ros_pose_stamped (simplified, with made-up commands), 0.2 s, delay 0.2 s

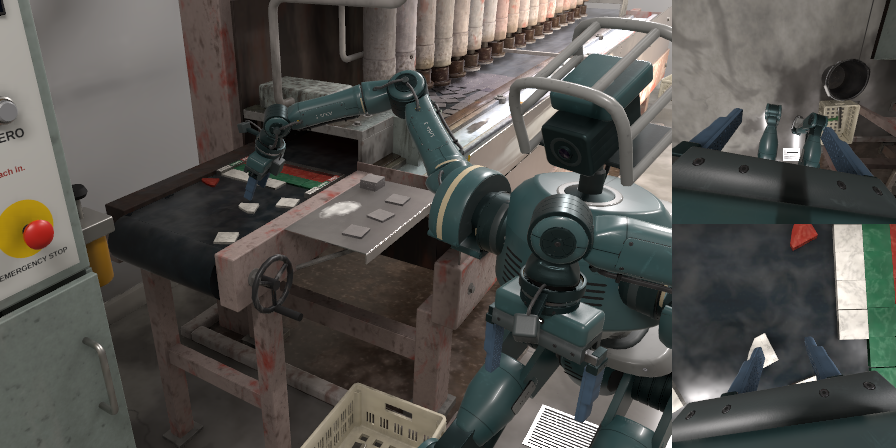R 150 -779 841, 7 -43 -90, -91 -39 12, 57. L 395 132 930, 0 0 -100, 0 -100 0, 110. Base. Camera 955 395 1433, -61 -66 -44, -73 68 -2
right_pose: {position: {x: 0.1496, y: -0.7787, z: 0.8411}, orientation: {x: 0.821, y: -0.527, z: 0.147, w: 0.165}}
right_gripper: {position: 0.0568}
left_pose: {position: {x: 0.3950, y: 0.1322, z: 0.9299}, orientation: {x: -1.000, y: 0.000, z: 0.000, w: 0.000}}
left_gripper: {position: 0.1100}
base: {forward: 0.0000, left: 0.0000, turn_left: 0.000}

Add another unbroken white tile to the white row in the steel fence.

right_pose: {position: {x: 0.2234, y: -0.7270, z: 0.8398}, orientation: {x: 0.853, y: -0.474, z: 0.169, w: 0.136}}
